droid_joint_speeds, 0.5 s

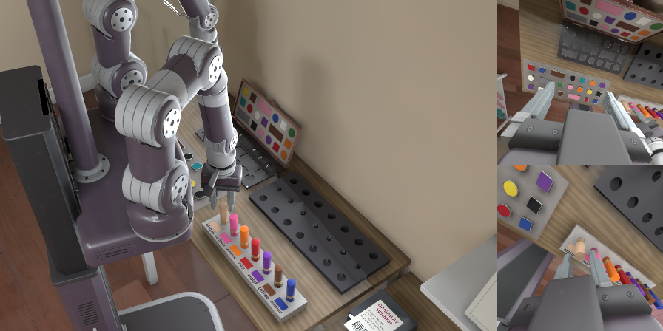R joints -44 3 72 95 0 12 -19, 238 -19 104, -2 -2 -100, 89 -45 -1, 34. L joints 20 2 23 131 0 24 0, 293 276 254, 1 0 -100, 35 -94 0, 94. Torso joints 799. Base. Camera -28 -1000 1260, 23 67 -71, 94 -33 -1

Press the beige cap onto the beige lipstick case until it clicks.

[0.10, -0.09, -0.27, 0.11, -0.01, 0.63, -0.09, 0.64, 0.00, 0.00, 0.00, 0.00, 0.00, 0.00, 0.00, 0.00, 0.000, 0.000, 0.000, 0.000]
